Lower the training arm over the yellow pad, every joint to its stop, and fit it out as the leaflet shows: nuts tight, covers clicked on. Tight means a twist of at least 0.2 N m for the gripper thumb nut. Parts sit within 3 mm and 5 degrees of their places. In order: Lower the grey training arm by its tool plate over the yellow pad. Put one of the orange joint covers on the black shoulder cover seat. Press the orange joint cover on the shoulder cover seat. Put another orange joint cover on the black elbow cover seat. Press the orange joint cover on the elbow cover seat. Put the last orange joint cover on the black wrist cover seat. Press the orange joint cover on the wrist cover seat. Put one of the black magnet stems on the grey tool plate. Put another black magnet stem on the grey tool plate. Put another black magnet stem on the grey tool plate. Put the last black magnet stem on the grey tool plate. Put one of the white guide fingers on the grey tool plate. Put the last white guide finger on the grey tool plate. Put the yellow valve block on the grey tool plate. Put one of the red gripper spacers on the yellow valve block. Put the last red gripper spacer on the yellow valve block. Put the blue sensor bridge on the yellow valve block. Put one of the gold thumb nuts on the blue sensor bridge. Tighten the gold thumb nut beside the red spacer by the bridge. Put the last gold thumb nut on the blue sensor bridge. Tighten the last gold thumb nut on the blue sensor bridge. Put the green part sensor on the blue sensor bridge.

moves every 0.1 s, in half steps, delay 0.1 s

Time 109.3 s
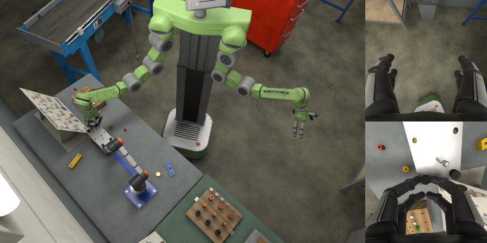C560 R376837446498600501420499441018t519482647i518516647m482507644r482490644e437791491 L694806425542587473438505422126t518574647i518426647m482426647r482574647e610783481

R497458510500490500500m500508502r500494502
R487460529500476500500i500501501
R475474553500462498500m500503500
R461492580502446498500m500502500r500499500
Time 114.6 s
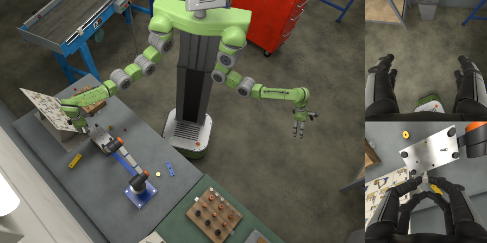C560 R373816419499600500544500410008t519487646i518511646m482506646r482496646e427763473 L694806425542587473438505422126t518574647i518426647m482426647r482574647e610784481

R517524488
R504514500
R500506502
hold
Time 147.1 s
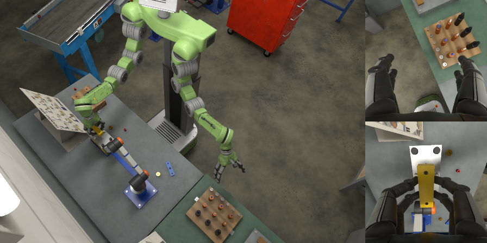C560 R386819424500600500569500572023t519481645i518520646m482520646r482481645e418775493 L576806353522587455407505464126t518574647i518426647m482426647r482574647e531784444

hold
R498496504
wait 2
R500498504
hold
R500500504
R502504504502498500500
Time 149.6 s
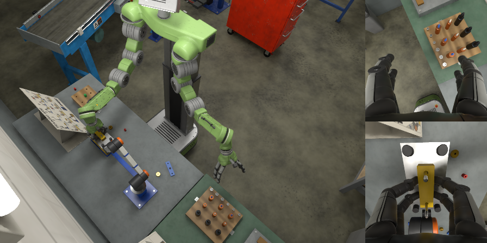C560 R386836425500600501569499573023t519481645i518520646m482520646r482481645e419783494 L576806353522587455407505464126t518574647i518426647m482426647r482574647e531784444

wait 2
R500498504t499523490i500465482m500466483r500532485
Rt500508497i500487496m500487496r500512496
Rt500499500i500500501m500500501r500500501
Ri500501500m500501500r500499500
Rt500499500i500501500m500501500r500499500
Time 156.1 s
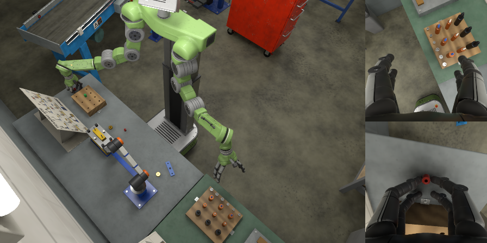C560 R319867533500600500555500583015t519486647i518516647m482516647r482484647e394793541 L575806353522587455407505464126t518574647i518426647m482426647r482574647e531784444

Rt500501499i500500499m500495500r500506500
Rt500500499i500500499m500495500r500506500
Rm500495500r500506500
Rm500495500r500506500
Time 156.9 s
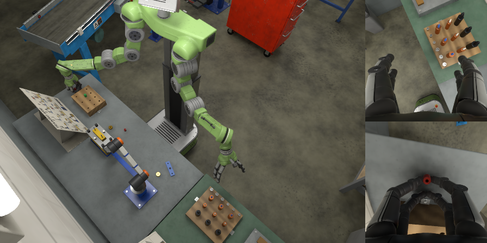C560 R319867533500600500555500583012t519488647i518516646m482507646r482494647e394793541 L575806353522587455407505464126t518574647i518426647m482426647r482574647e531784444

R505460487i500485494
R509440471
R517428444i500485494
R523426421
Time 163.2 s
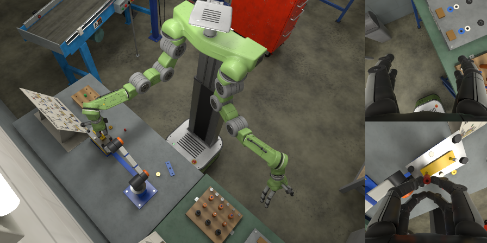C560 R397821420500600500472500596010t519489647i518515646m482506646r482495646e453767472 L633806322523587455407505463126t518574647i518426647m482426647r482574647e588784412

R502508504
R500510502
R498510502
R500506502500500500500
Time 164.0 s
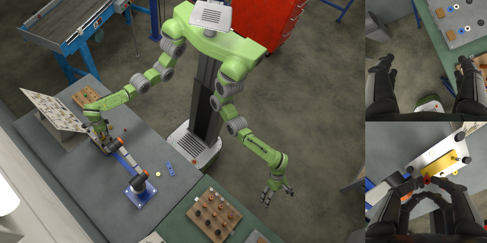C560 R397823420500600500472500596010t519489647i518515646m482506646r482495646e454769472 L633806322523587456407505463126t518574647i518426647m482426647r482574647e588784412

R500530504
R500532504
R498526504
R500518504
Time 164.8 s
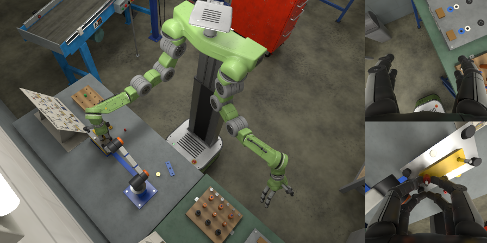C560 R397831420500600500472500596010t519489647i518515646m482506646r482495646e454773472 L633806322523587455407505463126t518574647i518426647m482426647r482574647e588784413

Rt500506498i500493498m500493497r500507497
R500498504t500499500i500499500m500499500r500501500
Ri500501500m500501500r500499500
Rt500499500i500502500m500502500r500498500
R500498502t500499499m500502499r500498499
Rt500498500i500503500m500503500r500498500
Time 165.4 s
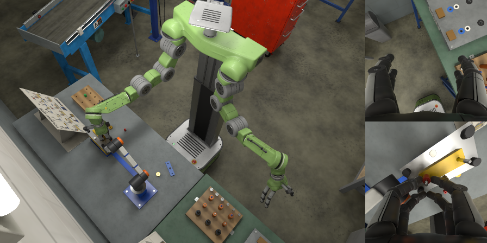C560 R397831420500600500472500596013t519487647i518516647m482508646r482493646e454773472 L633806322523587455407505463126t518574647i518426647m482426647r482574647e588784413

Rt500492499i500508500m500511500r500488500
R500494504t500492500i500508500m500512501r500487501
R500470504i500505500r500489501
R500448504i500501500
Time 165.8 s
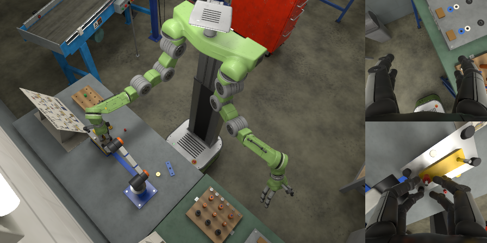C560 R397831420500600500472500596027t519480647i518523647m482516646r482484646e454773472 L633806322523587456407505463126t518574647i518426647m482426647r482574647e588784412

R505448510i500498500m500503500r500497500
R514464519
R526496536i500498500m500501500
R537526553
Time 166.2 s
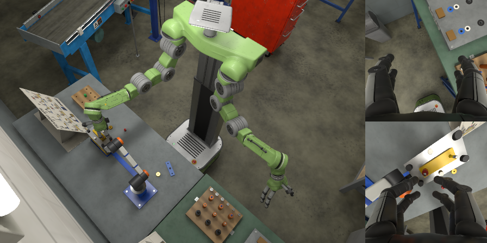C560 R399821421500600500472500596029t519478647i518523647m482522646r482479647e455769473 L633806322523587456407505463126t518574647i518426647m482426647r482574647e588784412

R549556568
R555572575
R558582579
R558586577
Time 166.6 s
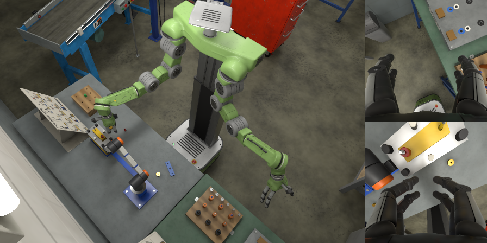C560 R409831434500600500472500596028t519478647i518522647m482522646r482478647e466780485 L633806322523587456407505463126t518574647i518426647m482426647r482574647e588784412

R553590571
R546590562
R532578543
R518562524
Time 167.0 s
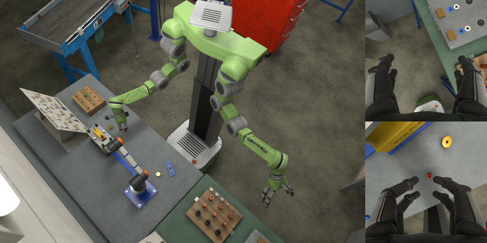C560 R420850449500600500472500596028t519478647i518522647m482522646r482478647e480792498 L633806322523587455407505463126t518574647i518426647m482426647r482574647e588784412

R505538512
R500518504
hold
hold
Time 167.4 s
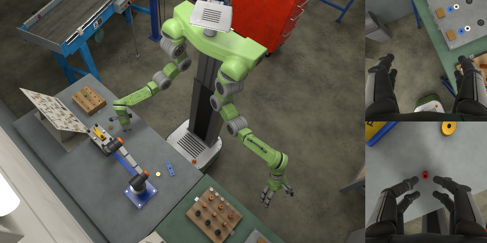C560 R422859452500600500472500596028t519478647i518522647m482522646r482478647e482796500 L633806322523587456407505463126t518574647i518426647m482426647r482574647e588784412

hold
R502510502
R504522500498498500500
R502528500
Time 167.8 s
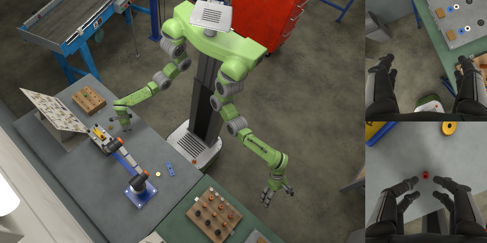C560 R422860452500600500472500596028t519478647i518522647m482522646r482478647e482796500 L633806322523587455407505463126t518574647i518426647m482426647r482574647e588784412

R500526502
R500520504
R500512502
hold
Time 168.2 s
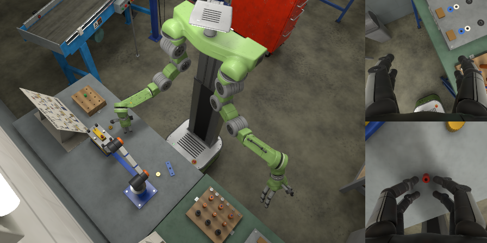C560 R423866452500600500471500596028t519478647i518522647m482522646r482478647e482798500 L633806322523587456407505463126t518574647i518426647m482426647r482574647e588784412

hold
hold
R498502504500502502500t500505500i500495500m500495500r500505500
R498504504
Rt500505500i500495500r500505500
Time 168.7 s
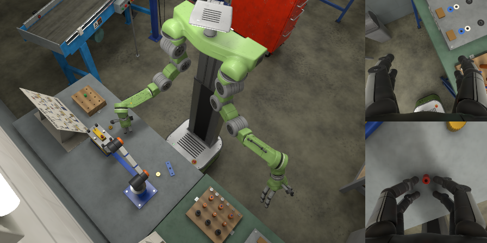C560 R422867452500600500472500596026t519479647i518521647m482521646r482479647e483799500 L633806322523587455407505463126t518574647i518426647m482426647r482574647e588784412

Rt500505500i500495500m500495500r500505500
R500500502t500505500i500495500m500495500r500505500
Rt500505500i500495500m500495500r500505500
Rt500501500i500499500m500495500r500505500
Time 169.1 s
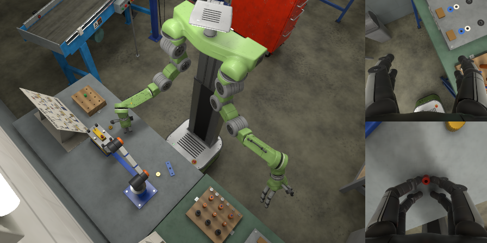C560 R422867452499600500472500596015t519485647i518516647m482516646r482485647e483799500 L633806322523587455407505463126t518574647i518426647m482426647r482574647e588784412

Rm500495500r500505500
Ri500500499m500495500r500505500
Rm500495500r500505500
Rm500495500r500505500
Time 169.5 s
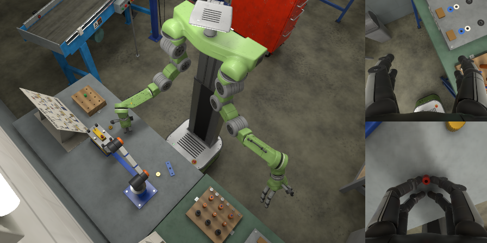C560 R422867452499600500472500596013t519486647i518515647m482509647r482491647e483799500 L633806322523587455407505463126t518574647i518426647m482426647r482574647e588784412

R500498502t500504498i500494498m500497498r500504498
R500492502t500508496i500489496m500492495r500508495
R498480502t500512495i500484493m500487492r500514492
R490456497i500484494
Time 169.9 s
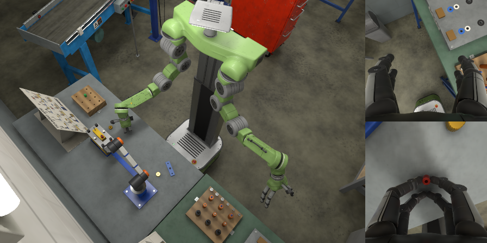C560 R422867452499600500472500596011t519487646i518515646m482507646r482494646e483799500 L633806322523587456407505463126t518574647i518426647m482426647r482574647e588784412

R477432490t500510496m500488494r500512494
R458412482
R441402473
R431402466
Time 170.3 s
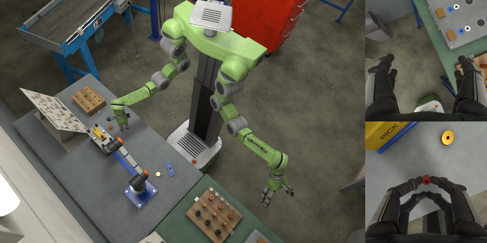C560 R418853449499600499472500596010t519488646i518514646m482506645r482495645e478794497 L633806322523587455407505463126t518574647i518426647m482426647r482574647e588784412

R426404465
R427404467
R427404467
R427408467500500500500
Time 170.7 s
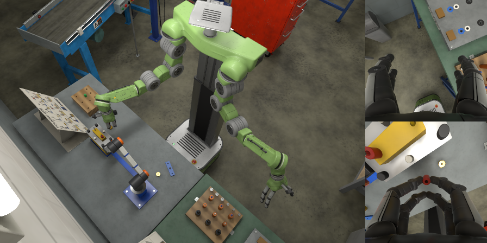C560 R402832441500600500472500596010t519488646i518514646m482506645r482495645e464781487 L633806322523587456407505463126t518574647i518426647m482426647r482574647e588784412

R431418468
R443444473
R456476480
R475508490
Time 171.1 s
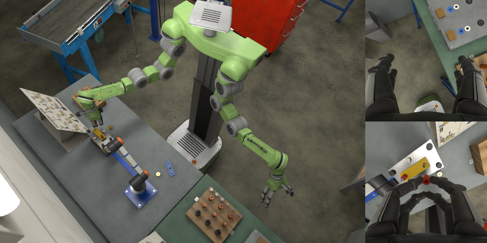C560 R387816434501600500472500596010t519488646i518514646m482506645r482495645e449765478 L633806322523587455407505463126t518574647i518426647m482426647r482574647e588784412

R492526497
R500526502
R502514502
hold
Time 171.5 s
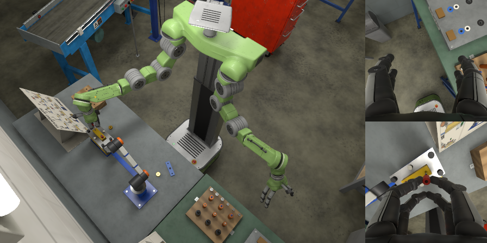C560 R384819432500600500472500596010t519488646i518514646m482506645r482495645e447766477 L633806322523587455407505463126t518574647i518426647m482426647r482574647e588784413

hold
hold
R498502502
R498506500502500498500
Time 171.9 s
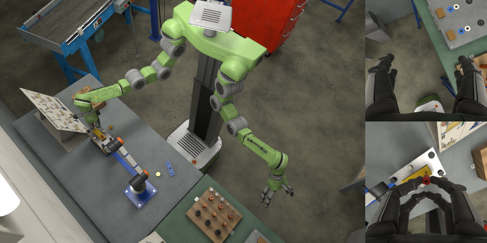C560 R384820432500600500472500596010t519488646i518514646m482506645r482495645e447767477 L633806322523587455407505463126t518574647i518426647m482426647r482574647e588784412

R500508500
R500508502
R500510504
R500510504
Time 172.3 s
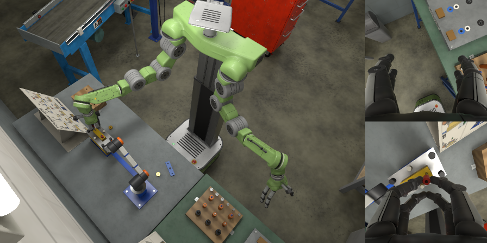C560 R384822432501600501472499596010t519488646i518514646m482506645r482495645e446767476 L633806322523587455407505463126t518574647i518426647m482426647r482574647e588784412

hold
hold
R500500502
hold
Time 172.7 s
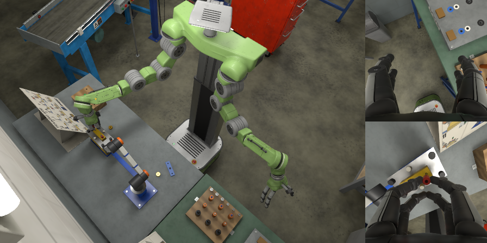C560 R384823432501600501472499596010t519488646i518514646m482506645r482495645e446767476 L633806322523587455407505463126t518574647i518426647m482426647r482574647e588784412

R500502502
R500514502
R502528504
R500532504
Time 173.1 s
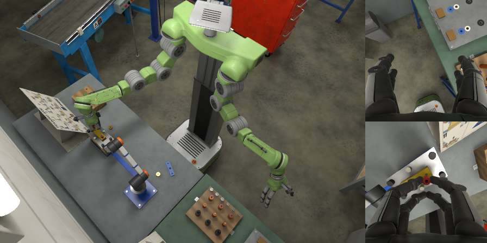C560 R384826432501600501472499596010t519488646i518514646m482506645r482495645e446768476 L633806322523587455407505463126t518574647i518426647m482426647r482574647e588784412

R500528502
R500518502
R500510502
hold
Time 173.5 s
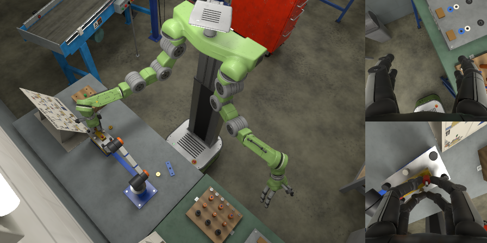C560 R384831432501600501472499596010t519488646i518514646m482506645r482495645e446771476 L633806322523587455407505463126t518574647i518426647m482426647r482574647e588784412

hold
R500500502
hold
Rt500507498i500488495m500491496r500509496
R500498502t500502499i500496499m500497499r500503499
Rt500499500i500501500m500501500r500499500
Ri500501500m500501500r500499500
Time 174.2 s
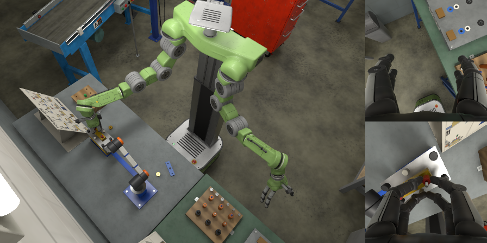C560 R384831432501600501472499596011t519488646i518515646m482506645r482494646e446772476 L633806322523587455407505463126t518574647i518426647m482426647r482574647e588784412

Rt500498500i500502500m500502500r500498500
Rt500498500i500502500m500502500r500498500
Rt500494500i500505500m500507500r500493500
Rt500489500i500511500m500515501r500484501
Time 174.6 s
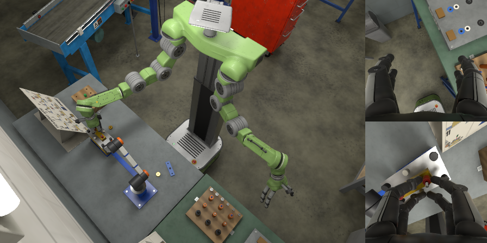C560 R384831432501600501472499596016t519485646i518517647m482509646r482492646e446771476 L633806322523587455407505463126t518574647i518426647m482426647r482574647e588784412

R500494504t500489500i500511500m500517501r500483501
R500472504i500507500r500487501
R502448502i500502500r500493500
R512440499500506500500m500503500
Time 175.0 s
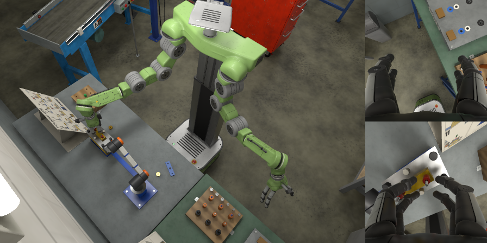C560 R384829432501600501472499596038t519474647i518528647m482525647r482476647e446770476 L633806322523587455407505463126t518574647i518426647m482426647r482574647e588784412

R527442491500514500500
R556452479502522500500e531482493 Le500502498
R583464466502530500500
R602478456500534500500
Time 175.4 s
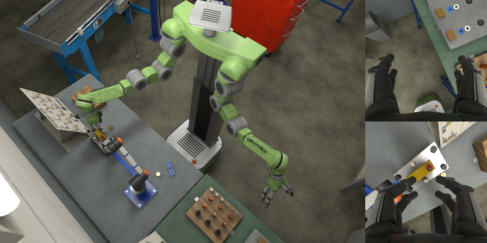C560 R390817429500600501481499598039t519473647i518528647m482527647r482473647e450766476 L633806322523587455407505463126t518574647i518426647m482426647r482574647e588784412

R610486453500536498500
R612490453500536498500
R614496451500536498500
R612504451500536498500
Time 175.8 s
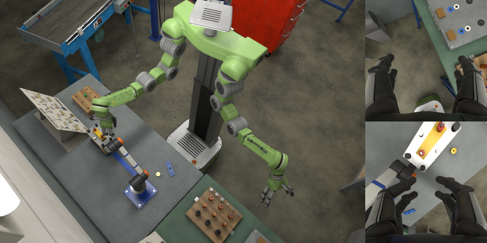C560 R413813419500600500507500600039t519473647i518528647m482527647r482473647e463769474 L633806322523587456407505463126t518574647i518426647m482426647r482574647e588784412

R612512453502536498500
R610520453502536498500e549516487 Le500502498
R608528454500536498500e547520489
R606538456498536500500e543534486 Le500494502
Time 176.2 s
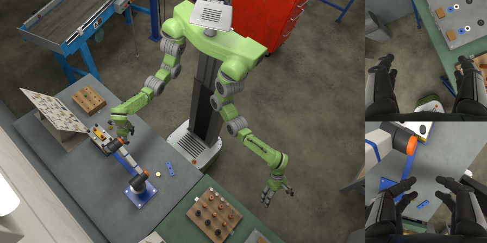C560 R437815408500600501534499594039t519473647i518528647m482527647r482473647e475774472 L633806322523587456407505463126t518574647i518426647m482426647r482574647e588784412

R604544458500536500500
R599550460500536498500
R595558461498536498500
R595564461498536498500
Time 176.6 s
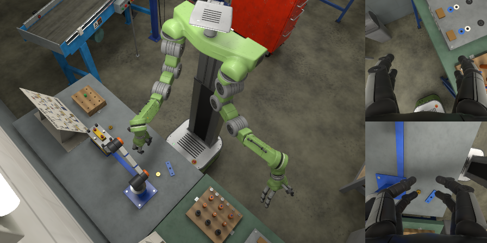C560 R460825398500600501558499581039t519473647i518528647m482527647r482473647e484782468 L633806322523587455407505463126t518574647i518426647m482426647r482574647e588784413

R595564461498536500500
R593566461498538500500
R591568461498536498500
R585572464496536498500
